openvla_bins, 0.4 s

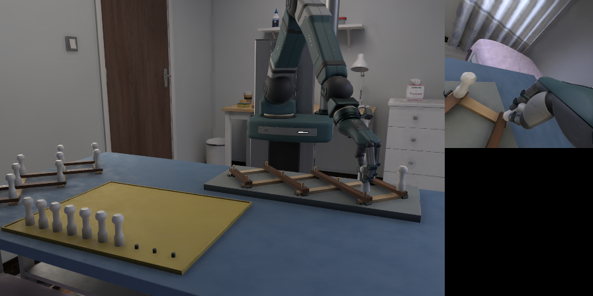R 337 67 892, 3 100 9, 18 9 -98, 3, tips 15 35 124, 24 52 126, 6 55 125. Base. Camera 1127, -1 -98 -22

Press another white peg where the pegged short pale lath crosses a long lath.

128 130 129 128 128 128 0 128 128 128 128 128 128 128 128 128 128 128 128
